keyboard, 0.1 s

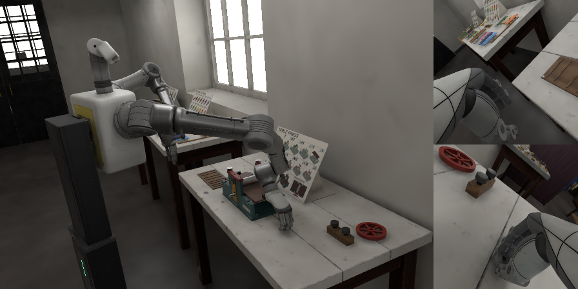R 197 775 1237, 1 100 0, 39 0 -92, 18, tips 16 33 134, 26 67 135, 7 67 136, -11 61 131. L -303 631 1752, 0 100 0, 13 0 -99, 38, tips 14 -24 134, 25 -78 136, 6 -78 136, -11 -78 131. Base. Camera 794, -3 31 95, 99 11 0

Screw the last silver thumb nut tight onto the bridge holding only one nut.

R> a3 r12 w3 q1 x15 index -1 -1 0
